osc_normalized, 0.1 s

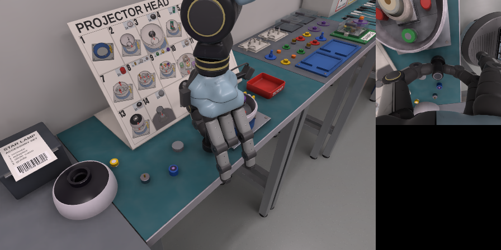R 538 -266 40, -1 0 -100, -93 36 0, 17, tips 0 -23 157, 30 96 176, 0 18 159, -30 95 176. Camera 313 72 439, 49 -57 -66, -78 -62 -4

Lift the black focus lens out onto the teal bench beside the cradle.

[0.002, 0.000, -0.035, 0.000, 0.000, 0.000, 0.97, 0.000, 0.000, 0.000, 0.000, 0.000, 0.000, 0.000, 0.000, 0.000, 0.000, 0.000, 0.000]
